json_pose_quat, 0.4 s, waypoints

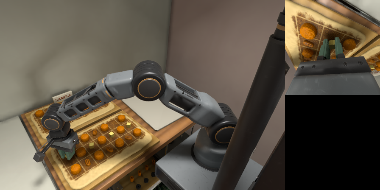R 426 435 59, 0 -1 -100, 84 54 0, 17. Base. Camera -134 545 670, 62 -55 -56, -66 -75 1
{"arm": {"position": [0.426, 0.435, 0.059], "rotation": [0.003, 0.479, 0.878, -0.004], "gripper": 0.017}, "base": [0.000, 0.000, 0.000]}

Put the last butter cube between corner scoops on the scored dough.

{"arm": {"position": [0.426, 0.436, 0.040], "rotation": [0.004, 0.477, 0.879, -0.005], "gripper": 0.016}}
